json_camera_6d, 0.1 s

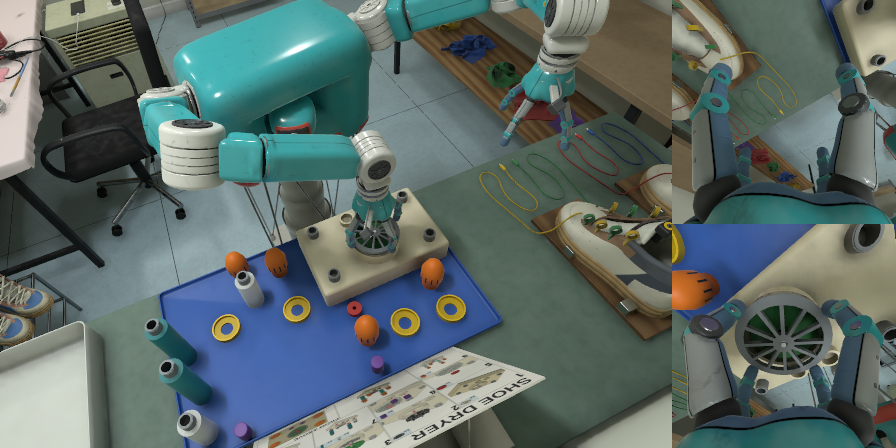R 82 13 879, 10 60 79, -55 -63 55, 102, tips 0 -58 123, 58 0 123, 0 57 123, -57 0 123. L 376 -191 786, 9 60 80, -84 48 -27, 126, tips 0 73 123, 73 0 123, 0 -73 123, -73 0 123. Base. Camera 1631, -9 -60 -80
{"right": {"position": [0.082, 0.013, 0.879], "rotation": [-0.831, 0.489, -0.266, -0.548, -0.633, 0.547], "gripper": 0.102, "thumb": [0.000, -0.058, 0.123], "index": [0.058, 0.000, 0.123], "middle": [0.000, 0.057, 0.123], "ring": [-0.057, 0.000, 0.123]}, "left": {"position": [0.376, -0.191, 0.786], "rotation": [0.542, 0.643, -0.542, -0.836, 0.479, -0.267], "gripper": 0.126, "thumb": [0.000, 0.073, 0.123], "index": [0.073, 0.000, 0.123], "middle": [0.000, -0.073, 0.123], "ring": [-0.073, 0.000, 0.123]}, "base": [0.000, 0.000, 0.000]}

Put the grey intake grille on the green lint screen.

{"right": {"position": [0.083, 0.015, 0.882], "rotation": [-0.831, 0.489, -0.266, -0.547, -0.633, 0.547], "gripper": 0.098, "thumb": [0.000, -0.057, 0.123], "index": [0.055, -0.001, 0.123], "middle": [0.000, 0.054, 0.123], "ring": [-0.055, -0.001, 0.123]}, "left": {"position": [0.376, -0.191, 0.786], "rotation": [0.542, 0.643, -0.542, -0.836, 0.479, -0.267], "gripper": 0.126, "thumb": [0.000, 0.073, 0.123], "index": [0.073, 0.000, 0.123], "middle": [0.000, -0.073, 0.123], "ring": [-0.073, 0.000, 0.123]}, "base": [0.000, 0.000, 0.000]}
